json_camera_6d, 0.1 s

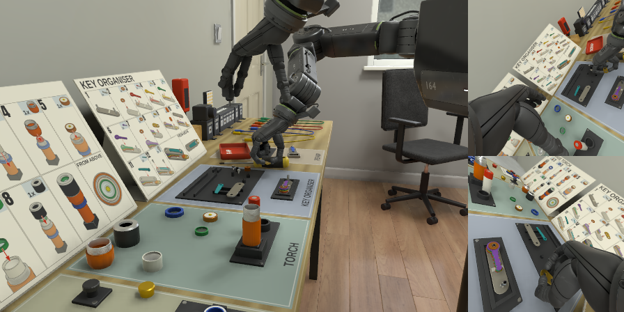R 80 22 904, 1 98 19, -96 6 -26, 6, tips 15 25 90, 15 50 92, 6 38 53, -9 35 47, -18 35 43. L 41 -103 606, 2 96 27, 80 15 -58, 81, tips 13 10 103, 18 -89 104, 3 -90 105, -11 -90 102, -24 -88 86. Base. Camera 307, -1 -96 -27
{"right": {"position": [0.080, 0.022, 0.904], "rotation": [0.271, 0.179, -0.946, -0.963, 0.064, -0.264], "gripper": 0.006, "thumb": [0.015, 0.025, 0.090], "index": [0.015, 0.050, 0.092], "middle": [0.006, 0.038, 0.053], "ring": [-0.009, 0.035, 0.047], "little": [-0.018, 0.035, 0.043]}, "left": {"position": [0.041, -0.103, 0.606], "rotation": [0.594, -0.226, 0.772, 0.804, 0.148, -0.576], "gripper": 0.081, "thumb": [0.013, 0.010, 0.103], "index": [0.018, -0.089, 0.104], "middle": [0.003, -0.090, 0.105], "ring": [-0.011, -0.090, 0.102], "little": [-0.024, -0.088, 0.086]}, "base": [0.000, 0.000, 0.000]}

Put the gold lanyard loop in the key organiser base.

{"right": {"position": [0.113, 0.028, 0.884], "rotation": [-0.005, 0.162, -0.987, -1.000, -0.008, 0.003], "gripper": 0.000, "thumb": [0.015, 0.030, 0.089], "index": [0.016, 0.046, 0.089], "middle": [0.006, 0.038, 0.053], "ring": [-0.009, 0.035, 0.047], "little": [-0.018, 0.035, 0.043]}, "left": {"position": [0.041, -0.103, 0.606], "rotation": [0.594, -0.226, 0.772, 0.804, 0.148, -0.576], "gripper": 0.081, "thumb": [0.013, 0.010, 0.103], "index": [0.018, -0.089, 0.104], "middle": [0.003, -0.090, 0.105], "ring": [-0.011, -0.090, 0.102], "little": [-0.024, -0.088, 0.086]}, "base": [0.000, 0.000, 0.000]}
